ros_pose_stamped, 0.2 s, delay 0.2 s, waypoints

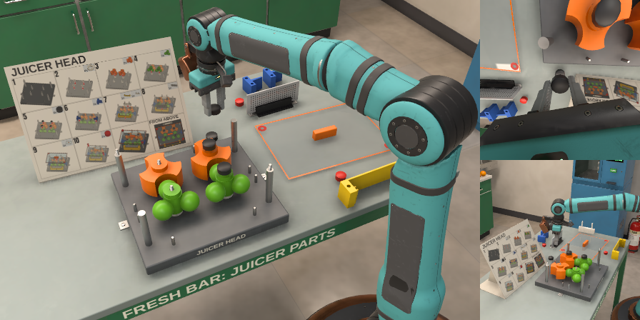R 676 174 137, 1 0 -100, -23 97 -1, 32. Base. Camera -253 559 884, 66 -32 -68, -45 -89 -1
pose: {position: {x: 0.6762, y: 0.1736, z: 0.1372}, orientation: {x: -0.114, y: 0.994, z: -0.003, w: 0.003}}
gripper: {position: 0.0324}
base: {forward: 0.0000, left: 0.0000, turn_left: 0.000}

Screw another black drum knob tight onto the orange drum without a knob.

pose: {position: {x: 0.6514, y: 0.2209, z: 0.1496}, orientation: {x: -0.489, y: 0.873, z: 0.001, w: 0.000}}
gripper: {position: 0.0167}
base: {forward: -0.0003, left: -0.0001, turn_left: 0.000}
